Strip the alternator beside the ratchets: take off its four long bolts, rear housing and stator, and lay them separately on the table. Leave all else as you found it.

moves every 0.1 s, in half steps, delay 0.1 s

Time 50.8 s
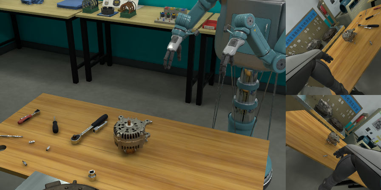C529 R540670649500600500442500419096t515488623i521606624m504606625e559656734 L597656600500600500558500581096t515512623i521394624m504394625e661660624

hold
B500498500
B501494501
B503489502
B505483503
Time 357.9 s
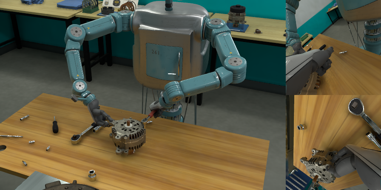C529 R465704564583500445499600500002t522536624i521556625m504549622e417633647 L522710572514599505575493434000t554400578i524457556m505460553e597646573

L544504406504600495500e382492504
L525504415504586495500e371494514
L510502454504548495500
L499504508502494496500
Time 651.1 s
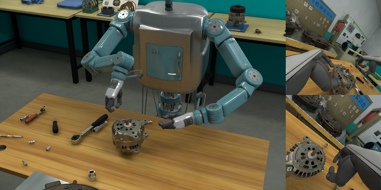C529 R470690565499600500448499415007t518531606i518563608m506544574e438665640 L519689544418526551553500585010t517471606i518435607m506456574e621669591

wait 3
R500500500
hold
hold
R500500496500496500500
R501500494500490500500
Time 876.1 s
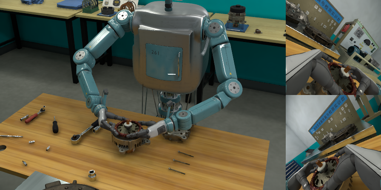C529 R476705555590520460459501409075t509482620i514600626m506545565e424669660 L490705549408519534534499594076t508518620i514401626m507455566e601682596

R548472491 L462476527
R549476489 L462480527
R548480491 L463484529
R548486491 L463488529
R548490491 L460492530
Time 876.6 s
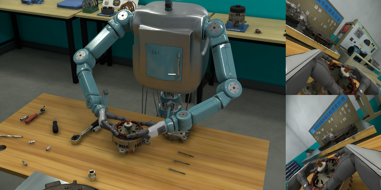C529 R476705555590519460460501409076t509482620i514600626m506544565e424669659 L490705549408518534534499594076t508519620i514401626m507455565e601683596

R547494493 L460496530
R547496493 L462496531
hold
hold
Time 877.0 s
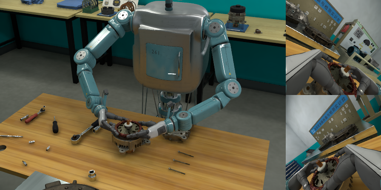C529 R476705555590519461460500408076t509481620i514599626m507544565e425669659 L490705549408519534534500594076t509519620i514401626m507455565e600683596

R541496497t504509504i501497501m500499504 L467498529t504490504i500503501m500501505
R535498500498498495500t501503501i500499500m500500502 L473498525t501497501i500501500m500500502
R528500502t499500500i500501500m500500501 L480500524t499500500i500499500m500500501
R523502504t500501500 L487502520t500499500
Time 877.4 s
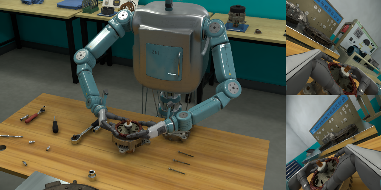C529 R476705555590519461460500408077t510481620i514600625m507545565e424669659 L490705549408519534535500594077t509519620i514401626m507454565e600683596

R517504506t501501501i500502500 L493504516i500497499m500500502
R513506506 L496506514t501498501
R508506506 L497506512
R508506506 L497506512
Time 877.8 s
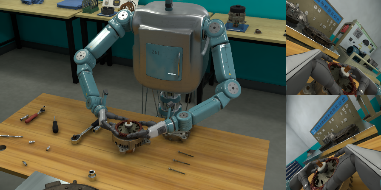C529 R477705555590518461461499408078t509480620i514601625m506546565e425669659 L491705550408518535535500594079t508520619i514399625m507453565e600684597

Rm500499501 Lt501499501m500502501
Rm500499501 L495504511m500502501
Lm500502501
hold
Ri501498501 Lm500502501
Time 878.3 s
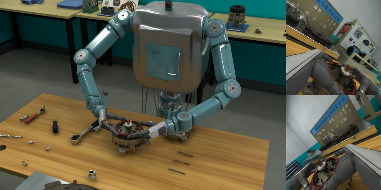C529 R476705556590518461461500408078t510481620i514602625m506546565e425669659 L491705550408518534535500594078t510519620i515399625m507454566e600684598

Rm500498501 Lt499500500
Rt505508503i501497501m500497507 Lt506492503i501498499m500503506
R510504502t505511504i500499500m500498509 Lt506489505i501499500m500503509
Lt504486505i500509502m500502507
Rt502509503i500491502m500501505 Lt501483505i500515503m500500503
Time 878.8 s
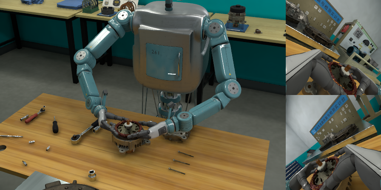C529 R476705556590518461460500408073t512485621i515602625m507543568e424669659 L491705549408518534535500594074t512516621i515398625m507456569e601684598

Rt501507503m500501503 L489504510t500491503i500509502m499500500
Rt501508503i501488503m500500502 Lt501493502i501507502
Rt500509503 Lt500493502
Rm500500501 Lm500500501
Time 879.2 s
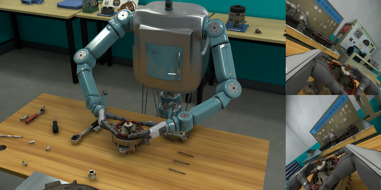C529 R476705556590518461460500408071t513486622i515602625m507543570e424669660 L492705550408518534535500594072t512515622i515399625m506456570e601684598

Ri500490502
hold
hold
R513502499 Lt499492503
hold
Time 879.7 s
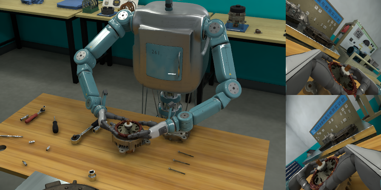C529 R476705556590518461460500408072t513486622i515601625m507543569e424670660 L492705550408518534534500594072t512515622i515399625m506456570e601684598

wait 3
R511502500t500506502i501493502 L491504509t500495502i501505502
R508504501t500501500i500498500m500500501 L494504508t500499500i500501500m500500501
Rt500501500i500501500m500500501 L497504507t499500500i500499500m500499500
R505504502t500501500i500501500m500501500 Lt500499500m500499500
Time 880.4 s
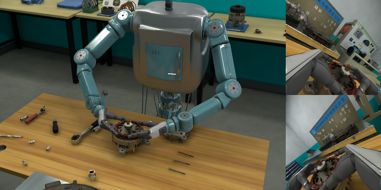C529 R476705556590517461460500408073t513485622i515602625m507543569e424669660 L492705550408517534535500594073t512516621i516399625m506456570e601684598

Ri500501500m500500501 Lm500501500
Rm500499500 Lm500501500
Rm500499500 Lt499499500
hold
Lt499499501
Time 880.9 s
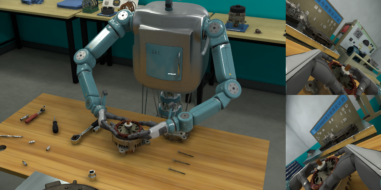C529 R476706556590517461461500408073t513485622i515604624m507543569e424669660 L492706550408517534535500594074t512516621i516398625m506456570e601685598

Lt498499501
Lt499499501
Rm500500501 Lt500499500
Rt500501500 Li499501500
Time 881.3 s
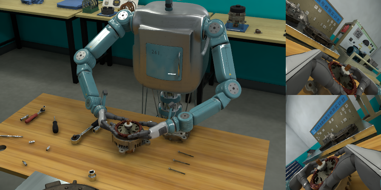C529 R476706556590518461461500408073t513485622i515604624m507543569e424669660 L492706550408517535535500594074t511515622i516398625m506456570e601685598

R510504498t500501499 L492502507
R515504496t499500499 L487502509m500501501
R520504496t499498498 L481502513
R525502494t499497499 L477502516t501498501
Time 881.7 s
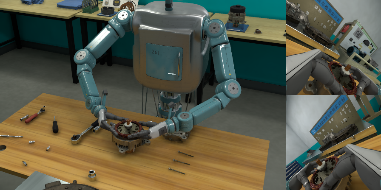C529 R476706556590518461460500408074t513484620i515604624m507543568e425669659 L491706550408518534534500594074t511516621i515399625m506456569e600685598

R529502493t499499499 L475502517t501497502
R531502494m500500504 L473502521t501496502i500499500m500500503
R533502495t500501500 L473502521t501494502i500498500
L472502523i500498499
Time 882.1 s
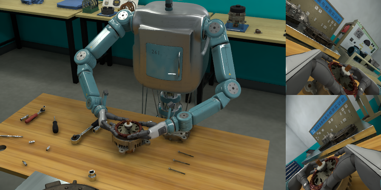C529 R476706556590519460459500409079t512480618i515604624m507543566e425670659 L491706549407518533534500594075t512518620i515400625m506457567e600684598

R533502495m500500505 Lm500500505
Rm500500506 Lt501494502i500498499
Lt501495501i500497499m500500506
Rm500500507 Lt500496501
Lt497505499i507495499
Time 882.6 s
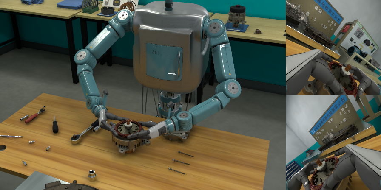C529 R476706556590519460459500409079t512479617i515604624m507543566e425670659 L491706549407519533534500594076t512518619i515399625m506456567e600684598

Rm500500508 Lt495506498i507505502
Li505525504
L472502523i502529504
Rm499501508 Li500496499
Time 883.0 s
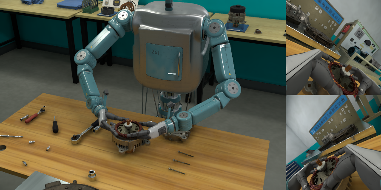C529 R476706556590519460459499409078t512480618i515604624m507542567e425670660 L491706549407519532533500595079t507524617i522403627m506457567e600684598

Li499494498
Rm499502509 Lt500499501i499493498
Li500511502m500499507
Rm500503510 Li500529503
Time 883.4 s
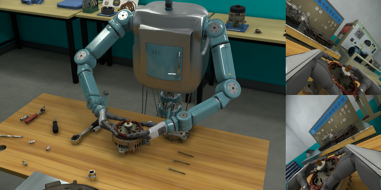C529 R476706556590519460459500409078t512480617i515604624m506542567e425670660 L491706549407519532533500594081t507523617i522398625m506457567e600684598

Rt501502501 Lt500501500i501529503
Lt501498501i502529502
Lt502497502i501529501
Rm499503510 Lt502496502i497528496
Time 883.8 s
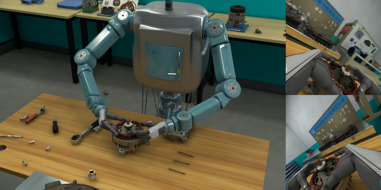C529 R476706556590519460459500409078t512480618i515604624m507542567e425670660 L491706549407518532533501594068t508522618i526421629m506457567e600684598

Rt498498501i506499500 Lt502495502i494527494
Rt498504503i507493502 Lt501495502i493526492
Ri505474504 Lt501494502i494526491
Ri501500500m500503511
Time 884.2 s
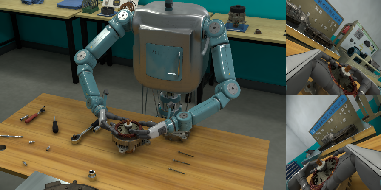C529 R476706556589519460459500409076t510481620i521601625m506543567e425670660 L491705549407517532533501594059t509519620i524434628m506457567e600685598

Ri500495500 Lt502494502i496520494
Ri500493501 Li496520493
Rt499502501i500492501 Li496520493
Rt499503501 Li497521492
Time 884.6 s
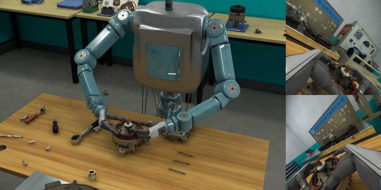C529 R476706556589519459459500409075t510482620i521600625m507543567e425670660 L491705549407516533533501594055t508518620i522440627m506456567e599685599

Rt498503501
Ri500493500
hold
hold
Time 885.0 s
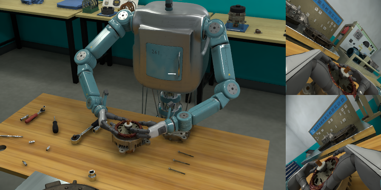C529 R476706556589519459459500409074t510482620i522600624m507543567e425670660 L491704549407516533533502594054t508519620i521444626m506456567e599685599

hold
R528502497t499502501i500495501m500502508 L481512522t503496502i499513495m500499503
R520500500t500501500i500498500m500501503 L487510518t501499501i499504499m500500502
R514500504t500499500i500501500m500500501 L494508513t500501500i500498500m500500501
R506498505t500498499i500501500 L500506509t499501499i500497500
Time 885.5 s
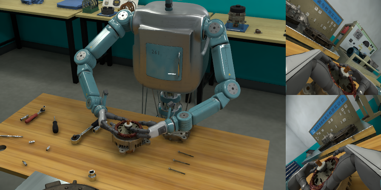C529 R476706556590518460459500409075t510482620i522600624m507544568e425670660 L491704549407517533534501594054t508519620i521445626m506455567e600685598

R499496508i500502500 L506504505t499502499i500496500
R491494509i500502500 L513500501t500503499i500496501
R485494509t501501501i499505500 L518498495t501502499i499493500m500501501
R481494507t503504502i496506499m499500503 L519498491t504498502i499481499m500501503
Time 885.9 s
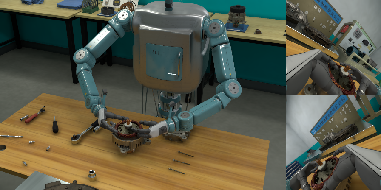C529 R475705557591517461461500408078t510480619i523603624m507543569e423669660 L492704550408517535536500593057t507520619i521441626m506455568e601684598

R481496507t504505503i495502500m499500504 L518498490t505496502i496468497m500501505
R483498508t503505502i495499500m500500504 L518498490t505493503i495457494
R486500507t503504502i497498501 L515498491t504494503i495465495m500500503
R486500507 L514500493i497484498
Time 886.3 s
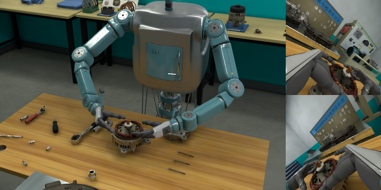C529 R472704559591517461461500408075t513485622i518608623m506543573e421667662 L496704548408517535536500593069t513516621i518408624m506457573e604683598

R489502504m500500501 L509502495i499499501
R495502502i499500500 L505502498i500505502
hold
hold
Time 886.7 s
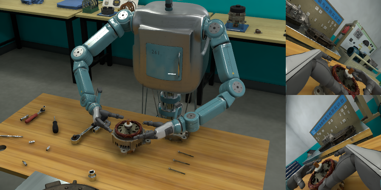C529 R469704560591517461461500408071t515488623i516605624m507543574e420666663 L498704547408517535536500593073t515513623i515393623m506456574e605683598

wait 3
Rt500501500i500499500 L500502500t500497501i500502501
R500504500t500505501i500495501 Lt500491502i500508502
R502506501500502500500i500495501 L499504502500498500500t500482504i500520504m500500499
R504508500t500506501i500494501 L500506504t500496501i500505501m500500501
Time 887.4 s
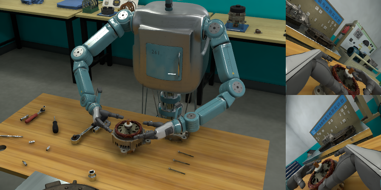C529 R469704560591517461461500408069t515490623i515603624m507543574e420666663 L498704547408517535536500593068t515509624i515397625m506456574e605683598

R505508498500504500500t500515503i500485503m500500499 L499508506500498500500t500497501i500504501m500500501
R506508496t500503500i500496500m500501500 L498508505t501478500i501521500m500500498
R508506497t500509501i500490501m500500499 L496508505500498500500t500503499i500498499m499500500
R506504496t501520500i501480500m500500497 L496506505t500505498m500500501
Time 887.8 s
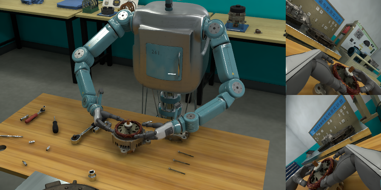C529 R471706559590517459459500409052t515501626i515591627m507543574e422668663 L498705548407517534534500594048t515497627i515412627m506456574e605685599

R503502497t500497499i500505499m500500501 L491504505t500505499i500493499m501500500
Rt500494499i500510499 L494502504t500498500i500504500m500500498
R505500498t499492498i499513498 L497502501t500502499i500497499m500500501
Ri500504499 Li500495499m500500501
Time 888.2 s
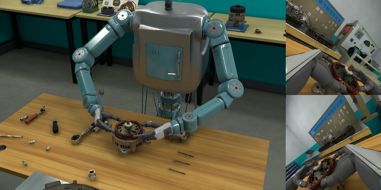C529 R471706559590517459459500409053t515500625i515593626m507543574e422669663 L497706549407517533534500594053t515501625i515408626m507456573e604685600

Rt500499500 Lt500503499
Rt500501500i500498500
hold
R502500501t500501500
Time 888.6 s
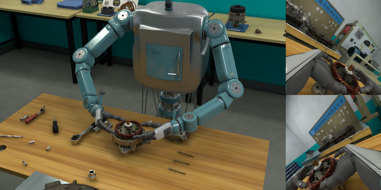C529 R471706559590517459459500409059t515496624i515597625m507544575e422669663 L496706549407517533534500594058t515503624i515403625m507456574e604685600

R505500498 L495500502
R511500496 L491500505
R513500495 L489500506
R515500496 L486500507t500499500
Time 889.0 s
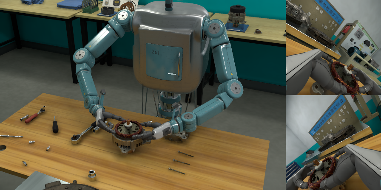C529 R473706558590517459459500409059t515496624i515596625m507544575e423669662 L495706549407517533534500594059t515504624i515403625m507456574e604685600

R516500494 L486500507i500501500
R520500496500500500500t500502501 L483500508t500497501
R520500494t501504501 L482500510t501496501i500503501
R523500493t501506502i501496502 L480500511t501494501i500504501
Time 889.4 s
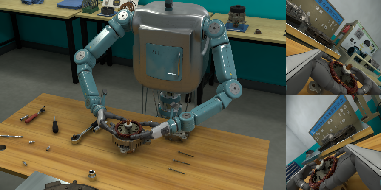C529 R475706558589518459458500409064t514493623i515600624m507544575e424670662 L494706550407518533533500594064t514508623i515400624m507456574e602685600

R525500494t502508502i501494502 L477500512t501492502i500506502
R528500491t502510502i501493502 L474500515t502491502
R533500491t501513502i500489502m499500500 L471500516t502489502i501508502
R535500490m500500499 L468500518t502487503i501509502m499500502
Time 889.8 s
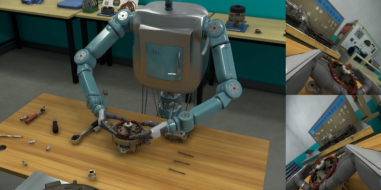C529 R475706557589518459458500409067t514490623i515600625m507544573e424671662 L493706550407518533533500594067t514510623i514399625m507456572e602685599

R538500489t501513503 L468500518t503485503i501510502m499500503
R538500489m500500499 L465500519t503484503i501511502
R538500489 L466502522t504481503i502512502m500500504
R539500491 L464502521t504480503
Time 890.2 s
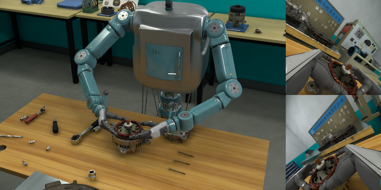C529 R476706557589519458458500409070t514488622i514600624m506544569e425671661 L492706550407519532533500594067t513511623i514400624m506457571e602685599

R539500491 Lt504478503i502513502m500499505
R541500492 L462502522t505477502m500499506
Lt505475502i503515502
Lt505474502
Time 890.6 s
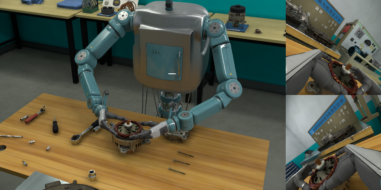C529 R476706557589519458457500410070t514487622i514600625m506545569e425671662 L493706550407519532533500594066t514509623i514399624m506457572e602685599

Li503517503m500499506
Lt505474502i502518503
L461500520i503519503
R541496492 L460498521i503520503m500499507
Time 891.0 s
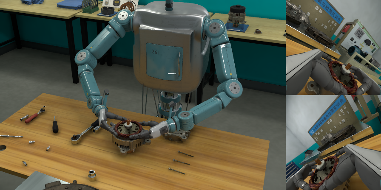C529 R476706557589519458457500410070t514487622i514600625m506545569e425671662 L493706550407519533533500594066t514509623i514399624m506457573e602684598

R541494492 L460494521t506473502i503521503
R541490492 L462490522i503522503
R541488492 L462488522i503523503
R540486494 L462484522t506473502i503524503
